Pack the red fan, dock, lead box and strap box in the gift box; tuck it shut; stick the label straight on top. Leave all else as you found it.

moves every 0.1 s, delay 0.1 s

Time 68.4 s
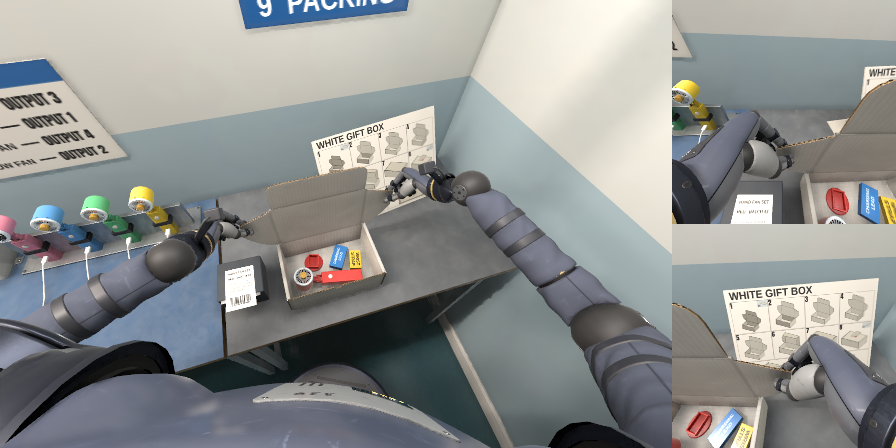C556 R532640368439579498497500600000t515538625i517553626m507544574r490540566l478539560e600607274 L443640342553579532552500415000t515462624i517449625m506456572r490460564l479461558e373597248 E509556

Ri502487495m500500497r500500497 Lm500500497r500500497
Rt501514495i502487495m500500497r500500497l501501498 Lm500500497l500500498
Rt502514495m500500497l501501498 Lm500500497r500500497l500500498
Rm500500497r500500497l500500498
Ri503486495m500500497r500500497l500500498 Lm500500497r500499497l500499498
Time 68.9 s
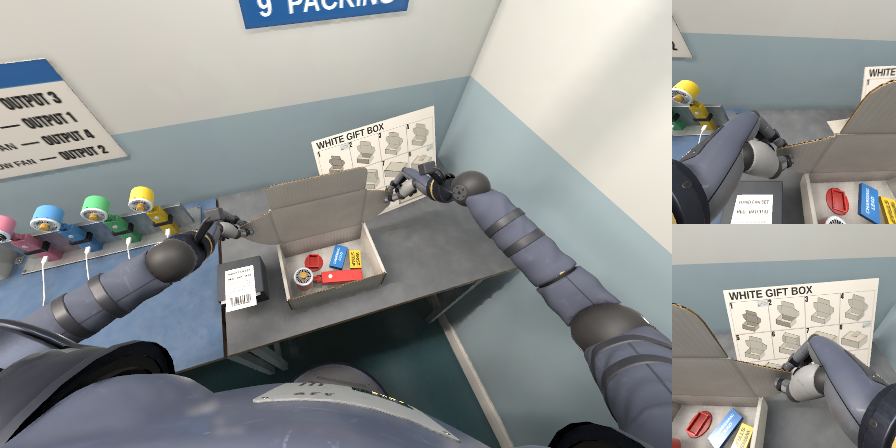C556 R532640368439579498497500600000t515539624i517551626m507544569r490540561l479540555e600607274 L443640342553579532552500415000t515462624i517449625m506456567r490460559l479461554e373597248 E509556

hold
Rm500500497r500501498l500501498 L501499499500499500500m500500497l500499498
R500500497500502501500 L501500496501497499500
R501500492500505503500m500500497r500501498l500501498 L503500492502495498500m500499498r499499499l500499499
R502500486500509505500 L506500487502491497500
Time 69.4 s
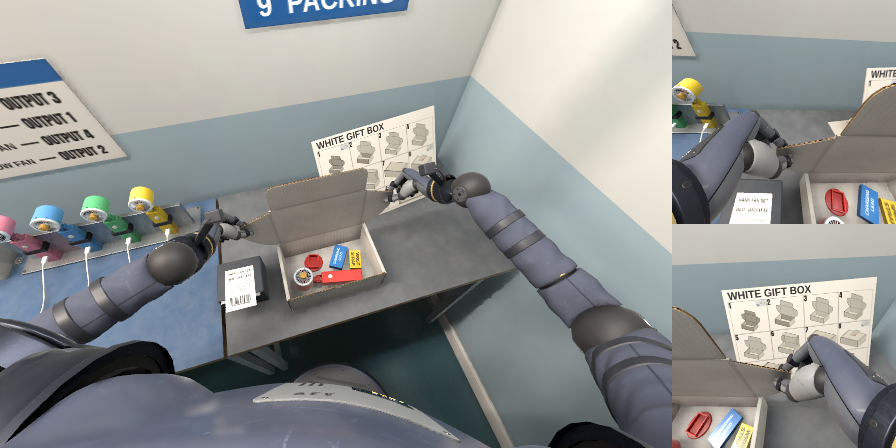C556 R532640367438578500500500600000t516538624i520551626m507544565r490541558l478541552e601607273 L443640341552578534555500416000t514462624i517449625m506456563r490459557l478459551e374598247 E509556

R501500481500513505500 L508501484503488496500
R498501478501514506500t503514495m500501499r499502499l500501499 L512501483504486495500r500498499e530530472
R495501478501514507500 L515501483504485495500e536531472
R491502478501514507500t506512496i499486494 L518501485505485496500e543532473
R486502477502514507500 L521502487505486496500t506491497
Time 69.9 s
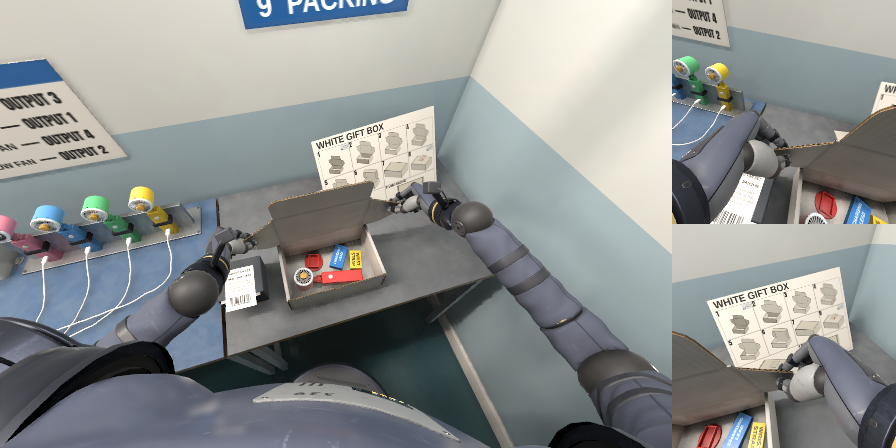C556 R533640359432572517524500597000t512541623i520552626m507545562r490543556l478542551e601615259 L447640333547572552574500432000t511459623i516448626m506455563r490457556l478459551e387611233 E509556

R483503477502514506500t508510497e475526467 L523502489505486495500
R483504478502514506500e470525468 L524503490505486496500
R482506479503514506500e463524465 L525505492506486497500
R482508480503514506500 L526508492506487497500
R485510481502512505500 L523510491505489497500
